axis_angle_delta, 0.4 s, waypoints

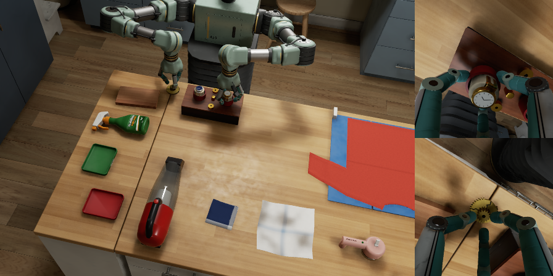R 382 -167 49, 0 0 -100, -1 100 0, 26, tips 0 -23 145, 17 10 145, -17 10 145. L 451 90 93, 0 1 -100, 87 -50 0, 47, tips 0 31 146, 28 -17 145, -26 -17 145. Base. Camera 1658 226 1439, -59 -10 -80, -22 98 3

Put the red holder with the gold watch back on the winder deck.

right position: 0.1 0.1 -2.5; rotation: 0.04 0.06 -1.00 0.5; gripper: 3.4; thumb: 0.0 -0.2 0.1; index: 0.4 0.3 0.1; middle: -0.4 0.2 0.1
left position: 0.0 0.1 -0.2; rotation: 0.20 0.96 -0.22 0.6; gripper: 3.2; thumb: 0.0 -2.9 -1.3; index: -3.5 2.1 -2.0; middle: 3.3 2.1 -2.0
base: 0.0 0.0 0.0
